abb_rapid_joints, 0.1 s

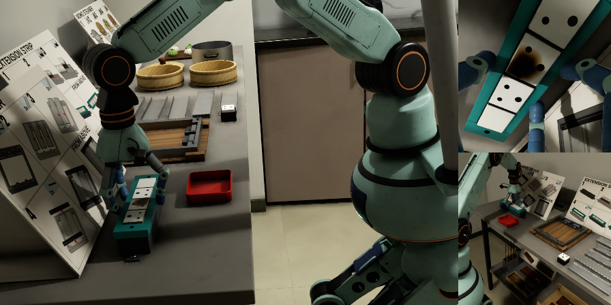R joints -28 34 75 -5 62 30, 503 274 50, -1 0 -100, 100 0 -1, 63, tips 0 -50 147, 28 20 145, -28 20 145. Torso joints 204. Base. Camera 272 1210 510, 4 -93 -38, -100 -1 -9
MoveAbsJ [-28.2,34.4,74.8,-5.4,62.3,30.2], vmax, fine, tool0;
g_MoveTo 62.7;
Set_thumb [0.0,-49.7,146.7];
Set_index [28.3,19.6,145.2];
Set_middle [-27.8,19.5,145.2];
Set_torso [203.6];
Set_base [0.0,0.0,0.0];

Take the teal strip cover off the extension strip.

MoveAbsJ [-28.4,33.4,74.3,-5.4,63.7,30.2], vmax, fine, tool0;
g_MoveTo 47.7;
Set_thumb [0.0,-28.3,143.5];
Set_index [23.2,5.7,142.2];
Set_middle [-22.7,5.6,142.2];
Set_base [-0.1,0.0,0.0];
